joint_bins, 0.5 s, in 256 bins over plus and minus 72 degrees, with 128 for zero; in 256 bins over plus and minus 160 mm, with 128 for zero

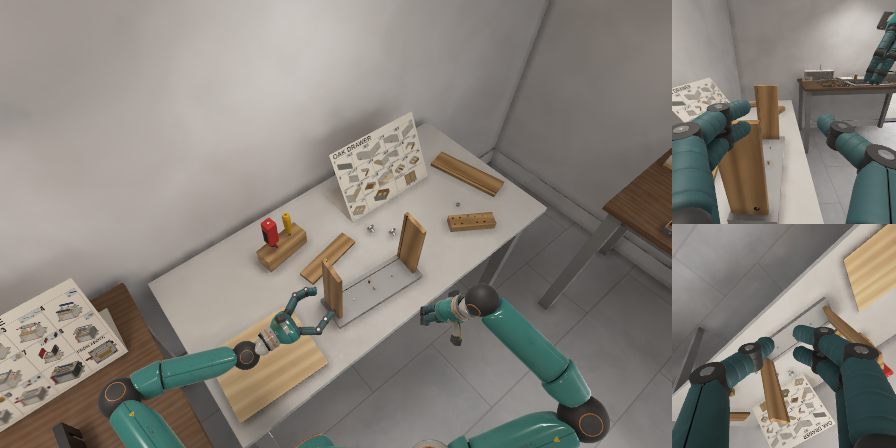R joints 92 110 -45 116 119 -85 -45, 414 -331 336, 27 23 -93, 9 96 26, 17, tips 0 -18 146, 12 17 146, -12 16 147. L joints 94 68 -76 126 146 21 27, 502 -38 327, 48 -88 4, -87 -48 -7, 64, tips 0 41 145, 12 -40 147, -12 -41 147. Torso joints 431. Base. Camera -32 -29 1403, 60 -7 -80, -13 -99 -2

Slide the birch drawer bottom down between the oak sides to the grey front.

128 128 128 129 128 128 128 36 128 128 128 128 128 128 128 128 128 128 128 128 129 128 128 128 130 128 128 128 128 128 128 128 128 128 128 96 148 128
